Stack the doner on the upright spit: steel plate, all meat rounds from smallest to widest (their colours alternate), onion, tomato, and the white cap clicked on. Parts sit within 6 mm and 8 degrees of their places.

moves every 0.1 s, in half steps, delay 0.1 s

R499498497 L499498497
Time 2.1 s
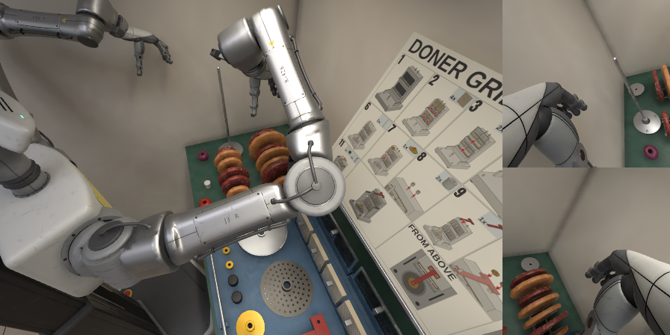C548 R508601406500600500566500576104t509490633i525612635m507613635r489613631e524588316 L410598465500600500435500424104t509510633i525388635m506387635r489387631e304550431

R499492497 L499492497
R499480497e501484503 L499480497e504480500
R499468497e501470503 L499466497e504464502
R497464496e501466503 L497464496e505462503
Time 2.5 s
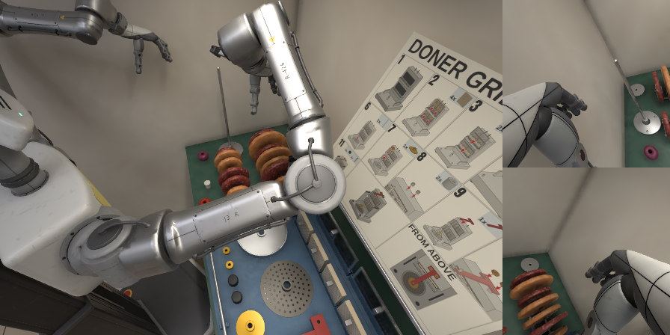C548 R508598406500600500566500576104t509490633i525612635m507613635r489613631e524586316 L410595465500600500434500424104t509510633i525388635m506387635r489387631e304549430

R497476496e501478503 L497478496e504476502
hold
hold
hold
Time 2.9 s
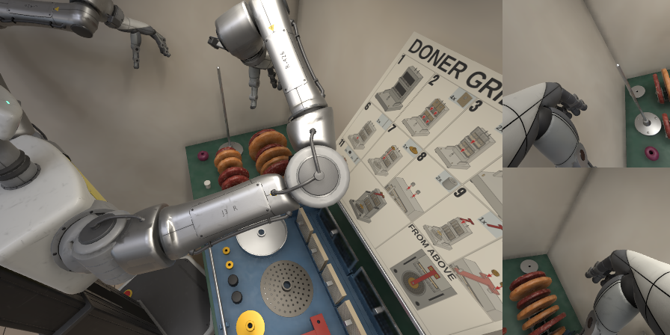C548 R508595406500600500566500576104t509490633i525612635m507613635r489613631e524581316 L410591465500600500434500424104t509510633i525388635m506387635r489387631e304543431

hold
hold
hold
B500499498
B500498496
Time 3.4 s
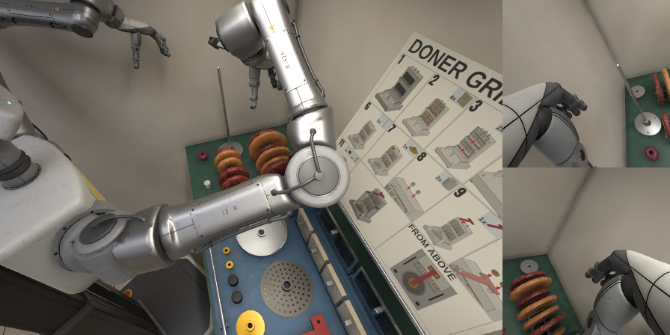C548 R508595406500600500566500576104t509490633i525612635m507613635r489613631e524581316 L410591465500600500434500424104t509510633i525388635m506387635r489387631e304543431

B501497494
B501495492
B501494491
B500493489
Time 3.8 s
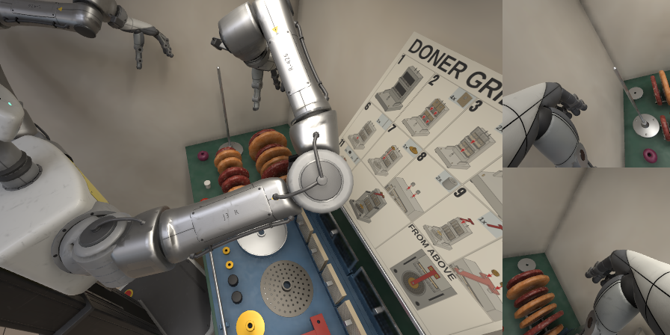C548 R510594403500600500567500574104t509490633i525612635m507613635r489613631e525581312 L414591464500600500433500426104t509510633i525388635m506387635r489387631e308543431

B501493487
B501492486
B501491485
B501491484
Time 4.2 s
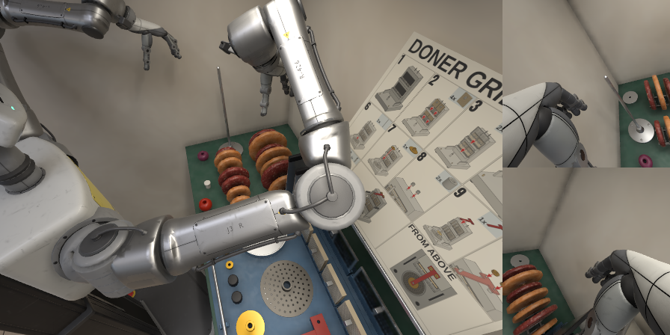C548 R516594396500600500570500572104t509490633i525612635m507613635r489613631e528581305 L422591460500600500430500428104t509510633i525388635m506387635r489387631e314543432

B501491483
B501490483
B501490483
B501490483
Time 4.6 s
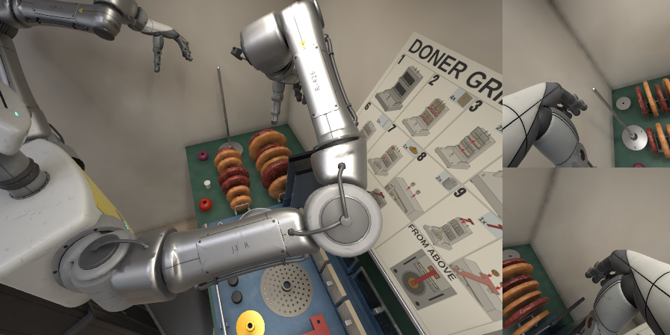C548 R523595387500600500573500568104t509490633i525612635m507613635r489613631e530581295 L433591455500600500427500432104t509510633i525388635m506387635r489387631e324543432

B501491483
L498498499 B501491484
B501491485
B501492486
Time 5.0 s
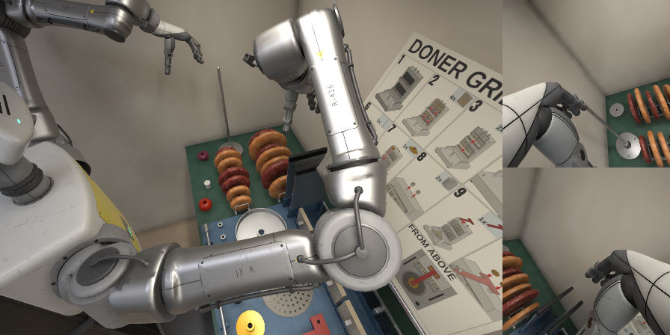C548 R530595376500600500576500564104t509490633i525612635m507613635r489613631e532581284 L443591450500600500424500436104t509510633i525388635m506387635r489387631e333543432

B501493487
B501494489
B501495491
B501496493
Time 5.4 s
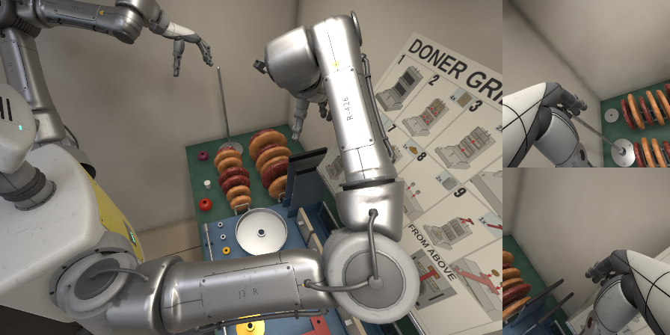C548 R535595368500600500579500561104t509490633i525612635m507613635r489613631e534581276 L451591445500600500421500439104t509510633i525388635m506387635r489387631e340543432

B500497495
B500498497
hold
hold
